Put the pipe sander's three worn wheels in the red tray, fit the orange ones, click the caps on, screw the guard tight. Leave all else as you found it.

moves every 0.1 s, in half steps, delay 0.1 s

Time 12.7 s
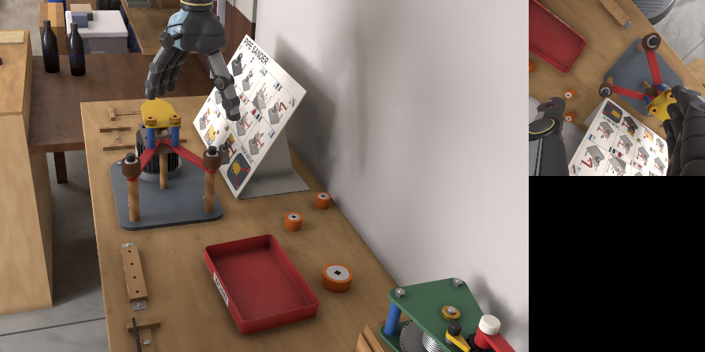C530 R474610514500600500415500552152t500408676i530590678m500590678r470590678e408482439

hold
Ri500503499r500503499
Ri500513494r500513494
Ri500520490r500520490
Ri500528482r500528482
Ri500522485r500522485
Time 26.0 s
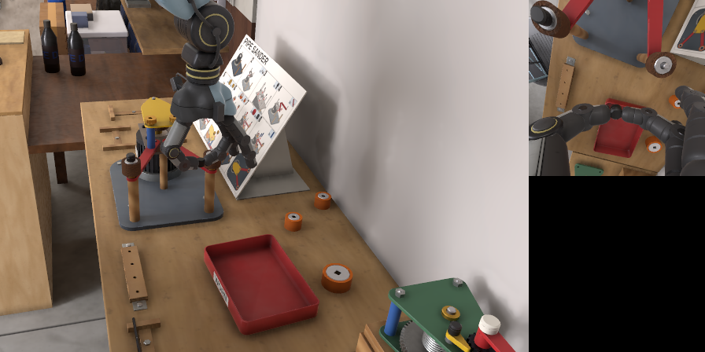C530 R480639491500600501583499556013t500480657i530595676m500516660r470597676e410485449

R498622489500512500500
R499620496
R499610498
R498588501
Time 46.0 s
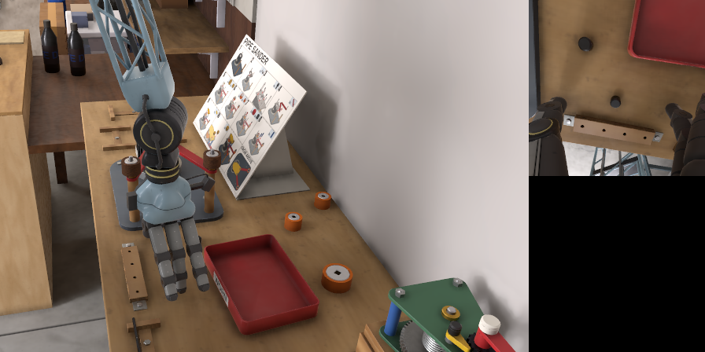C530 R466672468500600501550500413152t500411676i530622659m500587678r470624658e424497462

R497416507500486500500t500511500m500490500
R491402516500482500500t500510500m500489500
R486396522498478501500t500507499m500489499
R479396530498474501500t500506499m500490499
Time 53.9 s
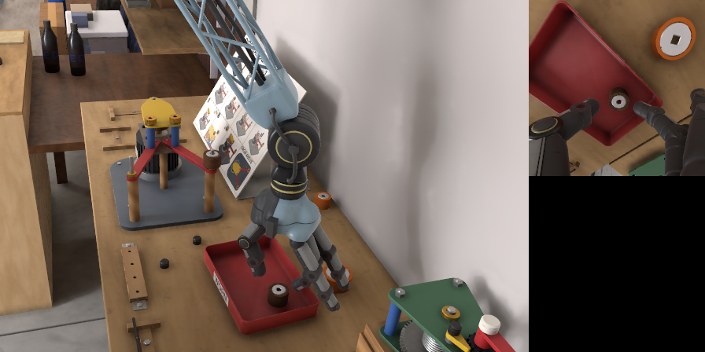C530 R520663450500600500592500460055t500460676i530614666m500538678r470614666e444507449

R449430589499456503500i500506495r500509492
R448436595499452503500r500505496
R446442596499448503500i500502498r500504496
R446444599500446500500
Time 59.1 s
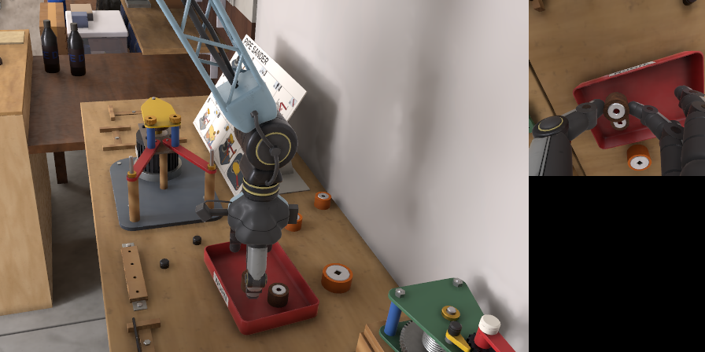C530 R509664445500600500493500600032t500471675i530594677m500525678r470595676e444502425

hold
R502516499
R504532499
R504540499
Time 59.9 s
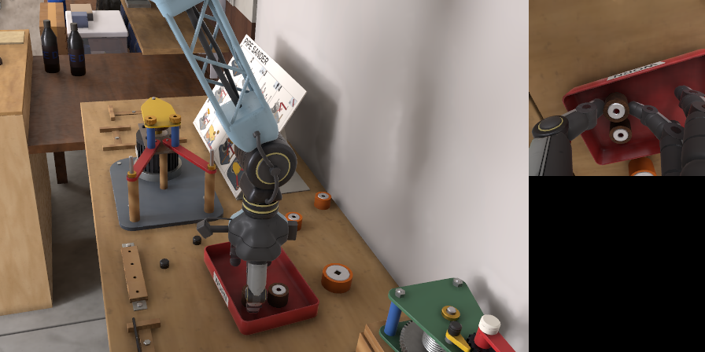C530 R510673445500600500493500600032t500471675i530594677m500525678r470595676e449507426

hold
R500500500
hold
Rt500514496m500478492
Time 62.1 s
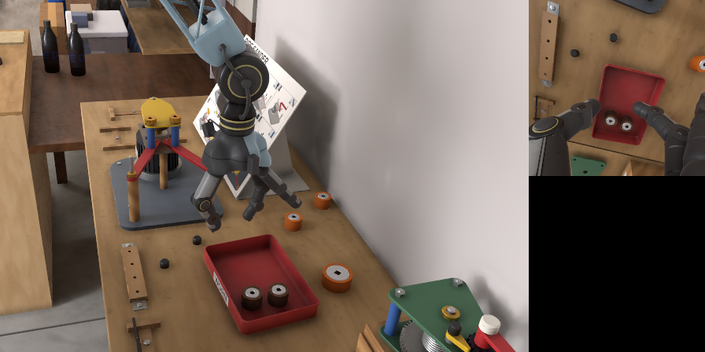C530 R497647469500600500587500550049t500463676i530622660m500535678r470623659e424492446

R472468552500582500500r500501499
R472470555500582500500i500505496r500501499
R472472555500580500500
R473472554500580500500i500503497
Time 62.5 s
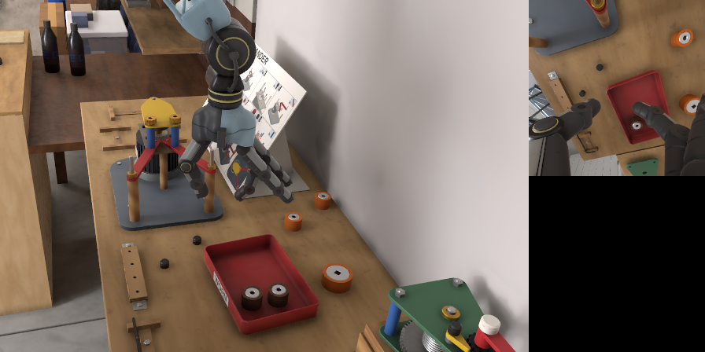C530 R491641481500600500600500493049t500463676i530624658m500535678r470623658e415489454

R472474552500582500500
R472474555500582500500
R472476552500580500500
R472476552500578500500
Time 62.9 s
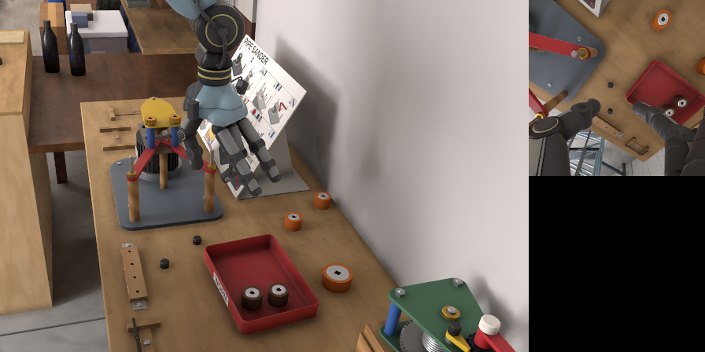C530 R485635492500600500579500438049t500463676i530625656m500535678r470623658e406488462

R473476554500578500500
R473474554500578500500
R473476554502578499500
R470478556502578499500
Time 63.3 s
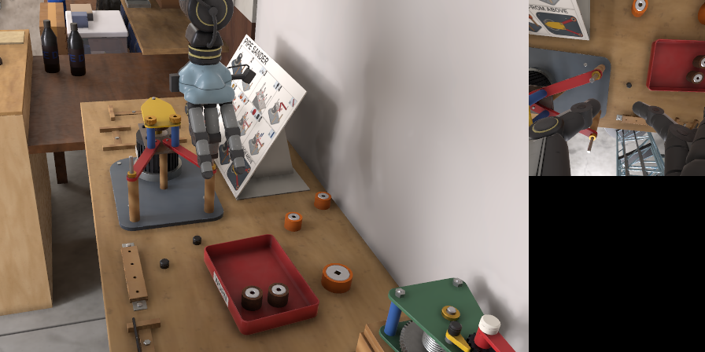C530 R479630502500600500533500406049t500463676i530625656m500535678r470623658e398487468

R469478559500578500500
R469476562500578500500
R469476562500578500500
R466478564500580500500
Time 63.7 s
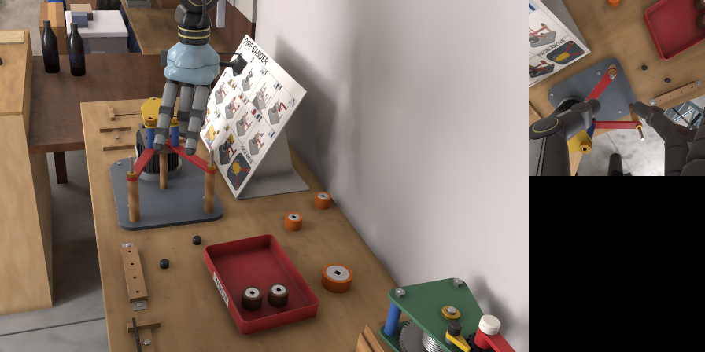C530 R473625515500600500477500403049t500463676i530625656m500535678r470623658e389488474

R466480568500578500500
R462482573500576500500
R462486573500572500500
R469496559500558500500e459522544
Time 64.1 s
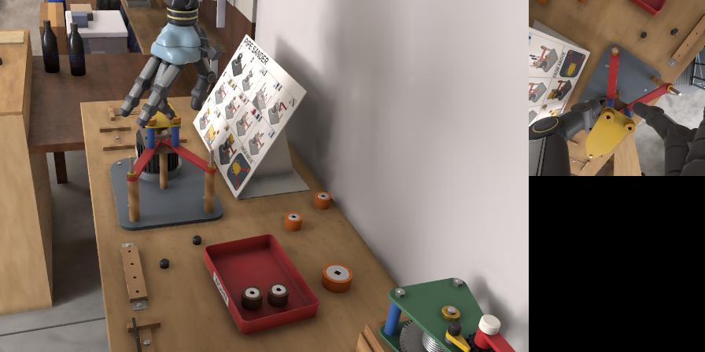C530 R465621529500600500429500430049t500463676i530625656m500535678r470623658e379490482

R479510540500540500500e454534557
R486512526503526501500e448540563
R491506516e466528542
Re488510515
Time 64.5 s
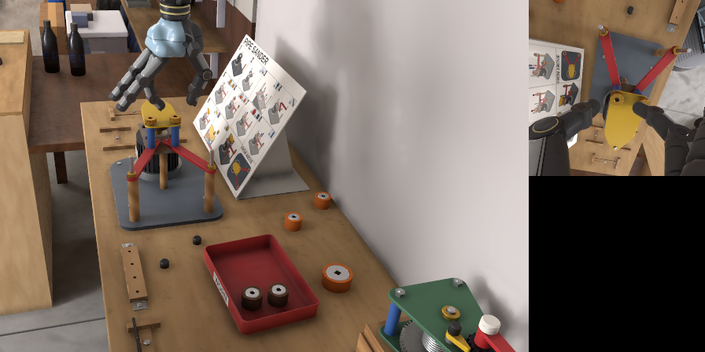C530 R460622537500600500412500452049t500463676i530625656m500535678r470623658e369497493

R503500498500500500500
hold
hold
hold
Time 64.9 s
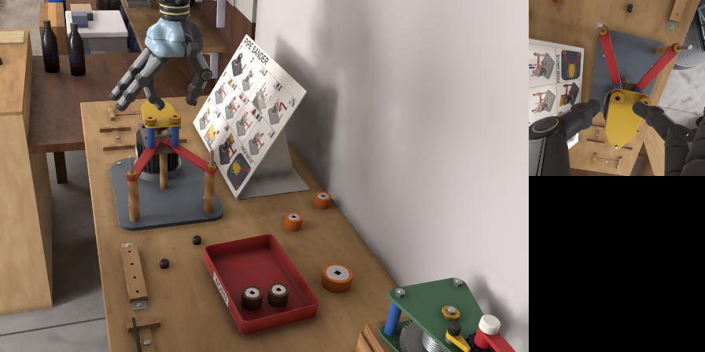C530 R460622538500600500412500452049t500463676i530625656m500535678r470623658e368498495

hold
R501500497
hold
hold
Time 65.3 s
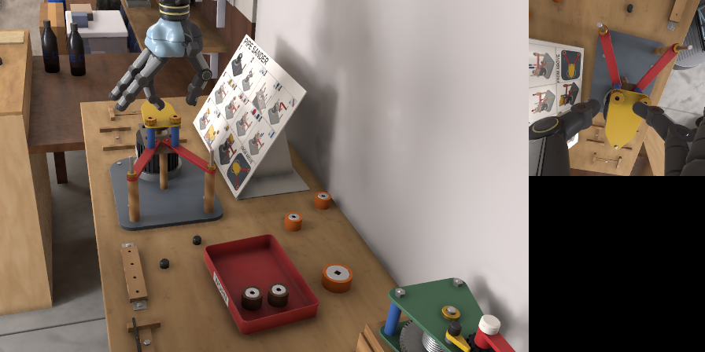C530 R460622537500600500412500452049t500463676i530625656m500535678r470623658e368498495

hold
hold
R500512500t500502500m500497500e496510515
R500526500t500505500m500495500e488524532
R498536501m500495500e482534541
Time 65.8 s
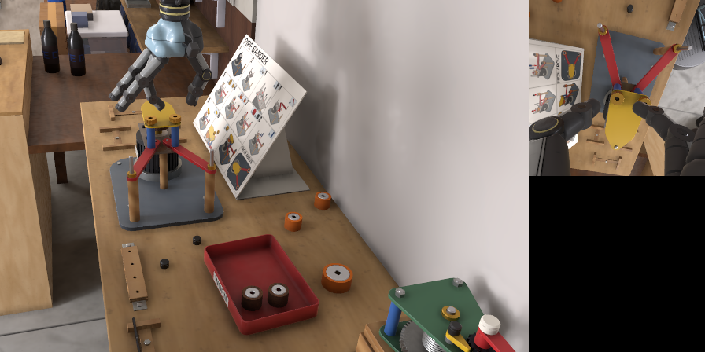C530 R461623537500600501412500452048t500463676i530625656m500534678r470623658e367499496

R498534501t500505500m500495500e482536541
R499526498t500505500e490526528
R502518499t500504499i500498502m500493498r500501499
R500510500t500501500i500500501m500499500
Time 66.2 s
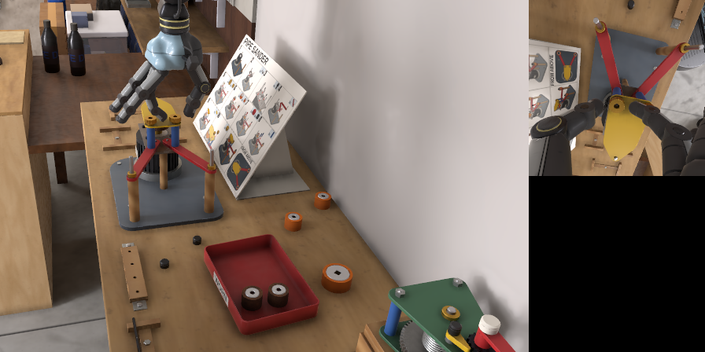C530 R460630537500600500412500452037t500468676i530625656m500528678r470623658e364505504

Rt500502499m500496499
Rt500509498i500496503m500488497r500499501
Rt500501500i500499500m500499500r500502498
Rt500499501i500502498m500504501r500503497
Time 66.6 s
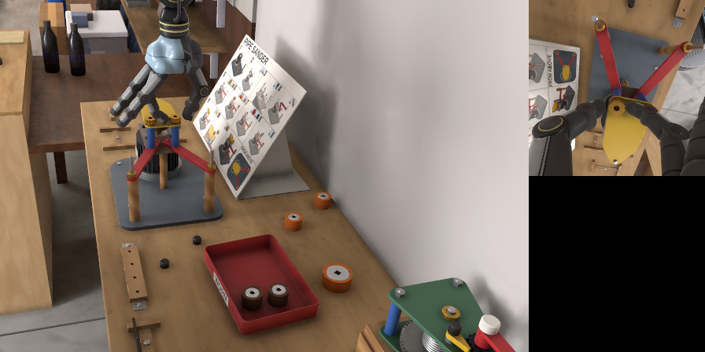C530 R460631537500600500412500452028t500472675i530623658m500523677r470622659e365506504

R502500499i500505496m500507502r500503497
R502502499
R500502500i500504496m500502501r500504496
Ri500502498r500504496
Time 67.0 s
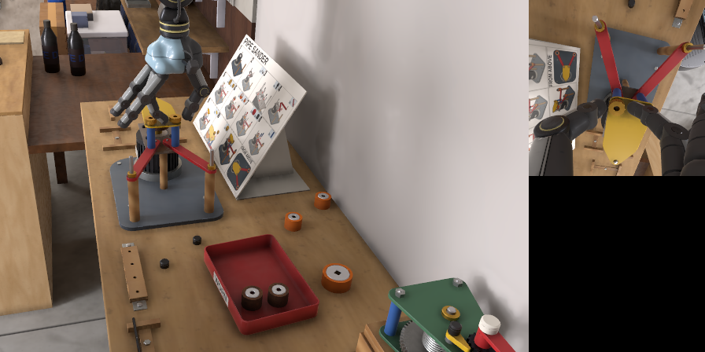C530 R460631537500600500412500452032t500472676i530623659m500526678r470622660e365506504

hold
hold
R500498500500496500500t500503500m500497500r500503497
R500496500500494500500t500505500m500495500
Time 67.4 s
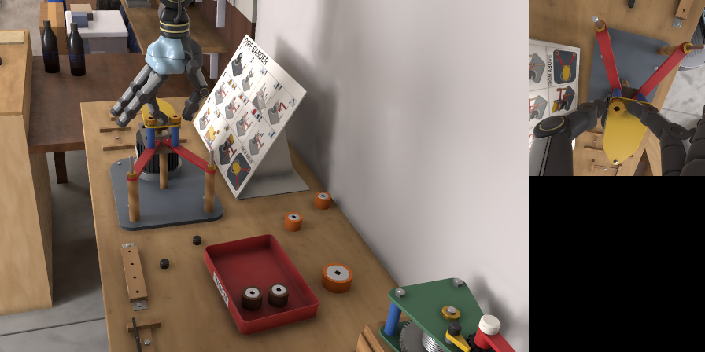C530 R460631537500600500412500452032t500471676i530625657m500526678r470622659e365506505

R500496500500494500500
Rt500505500m500495500r500503497
Rt500505500m500495500
R500500500500496500500t500506498i500497502m500489496r500502498
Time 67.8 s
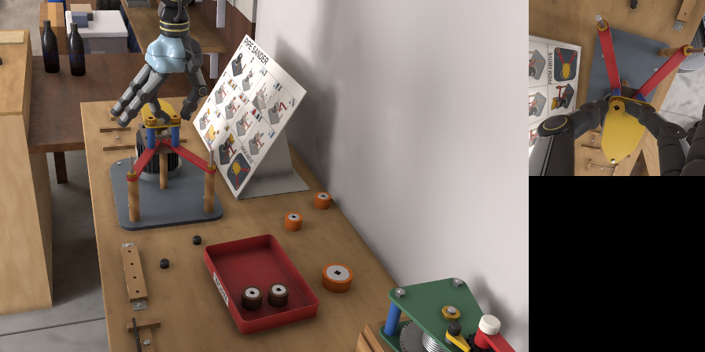C530 R460631537500600500414500449023t500476676i530625657m500522678r470621660e365506504

R500500500500478500500t500513495i500493506m500478491r500499501
R500500500500454500500t500520491i500493506m500469485r500495504
R502500499500428500500i500492506r500493506
R500500500500410500500t500520492i500492506m500469486r500492506
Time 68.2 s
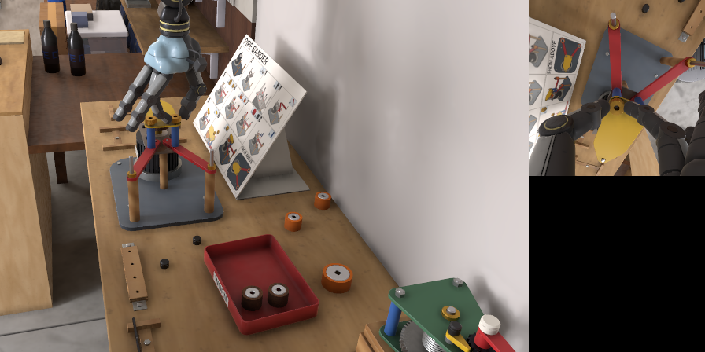C530 R460631537500600500427500431019t500478675i530619662m500520678r470617663e367504502

R500498500500402500500i500492506r500493505
R499500498500402500500i500492505r500495503
R499500498500402500500i500492505
R499500498498402501500i500492505r500501499
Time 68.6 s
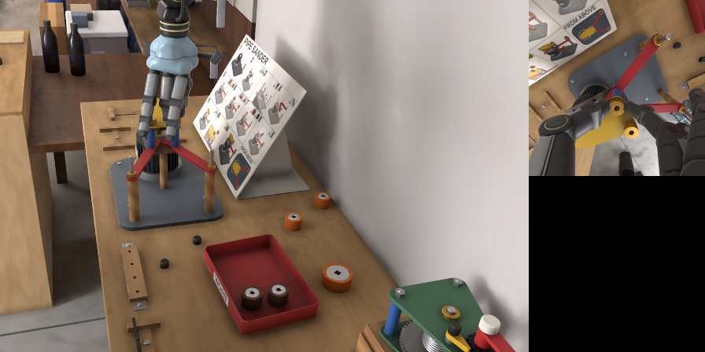C530 R460631537500600500489500401019t500478675i530609669m500520678r470606672e374498495

R499500498498402501500i500492505
R499500498498402501500i500492504
R499500498500402500500
R499500498500402500500
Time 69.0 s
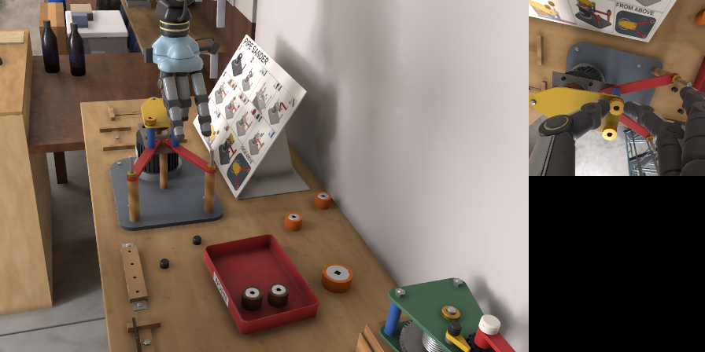C530 R460631537500600500556500417019t500478675i530599674m500520678r470603673e380494488

R499502496498404501500i500496501
R499502496498404501500
R499502496499402503500e524492479
R499502496499402503500
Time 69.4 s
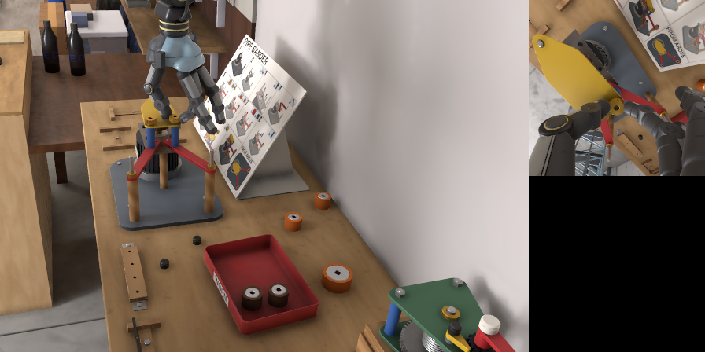C530 R460630538500600500596500473019t500478675i530594676m500520678r470603673e386492482

R501502497500402500500
R499502496500402500500
R501502494500402500500
R502502496498402501500
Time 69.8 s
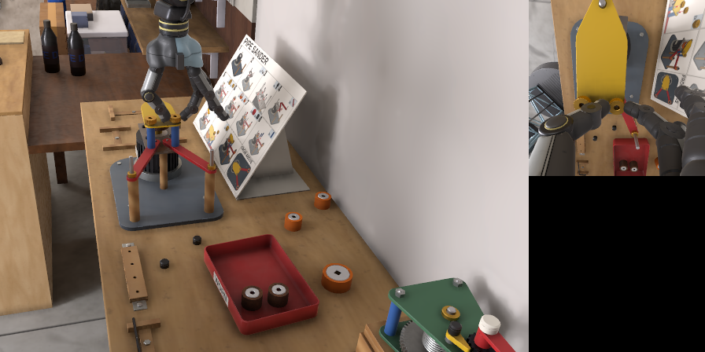C530 R460630538500600501590499543019t500478675i530594676m500520678r470603673e391490477

R502502496498402501500
R502502496498404501500
R502502496500406500500
R502502496500406500500
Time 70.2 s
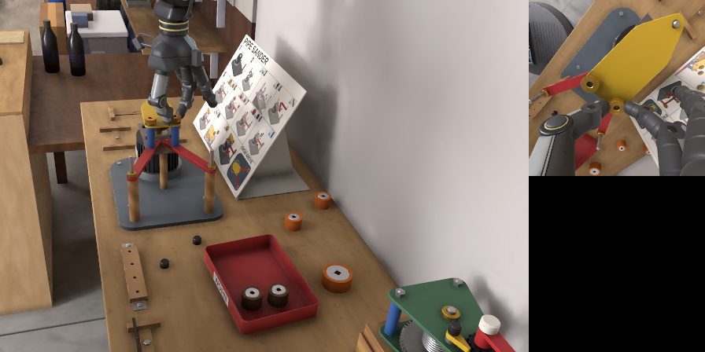C530 R460630537500600500541500591019t500478675i530594676m500520678r470603673e397489473

R502502496500406500500
R503504498498406501500
R503502498498406501500
R503504498498406501500
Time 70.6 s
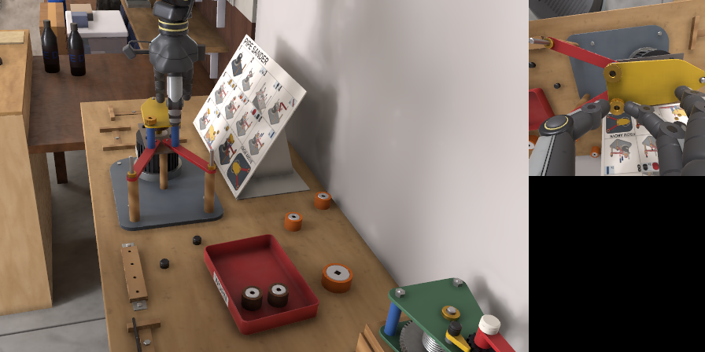C530 R460630537500600500474500597019t500478675i530594676m500520678r470603673e401489468

R503504498501406502500
R502504499501408502500
R502504499500408500500e520502487
R502504499500406500500
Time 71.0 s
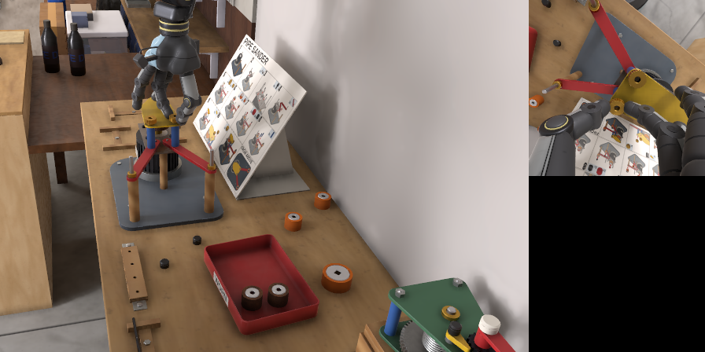C530 R460630537500600500419500559019t500478675i530594676m500520678r470603673e407489464

R502504499500406500500
R502504499498406501500
R501504502498404501500
R501504502500402500500
